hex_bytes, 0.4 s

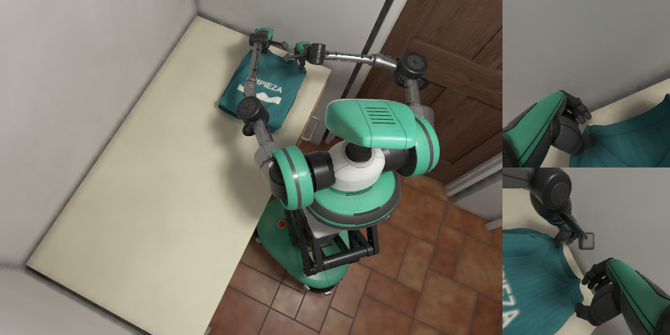R 216 1239 932, -1 100 4, -15 -4 99, 34, tips 15 22 124, 21 71 125, 4 72 125, -13 72 121, -28 74 110. L 91 1325 1076, 2 99 10, -24 10 -97, 25, tips 15 -27 124, 21 -67 125, 4 -67 125, -12 -67 122, -27 -69 109. Base. Camera 2187, 2 93 35, 100 -2 0

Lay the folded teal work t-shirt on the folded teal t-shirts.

800800800800800800A448008008008008008008008008008008008008008008008047D17AD82D7F9804BDD800800800800800800800800800800800800800800800800800800
